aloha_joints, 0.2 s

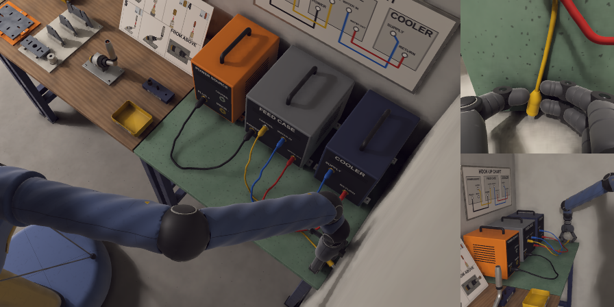R joints 10 105 -58 61 -52 29 91, 255 -1174 823, -5 -9 -99, 89 -46 0, 14, tips 0 -22 158, 15 13 159, -15 16 160. Torso joints 639. Base. Camera -155 -974 2281, 43 13 -90, 28 -96 -1
[0.168, 1.834, -1.011, 1.058, -0.915, 0.502, 1.593, 0.09, 0.000, -0.022, 0.158, 0.015, 0.013, 0.159, -0.015, 0.016, 0.160, 0.639, 0.000, 0.000, 0.000]

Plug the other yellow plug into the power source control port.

[0.166, 1.832, -1.011, 1.059, -0.915, 0.499, 1.593, 0.08, 0.000, -0.022, 0.159, 0.015, 0.009, 0.160, -0.015, 0.015, 0.160, 0.639, 0.000, 0.000, 0.000]
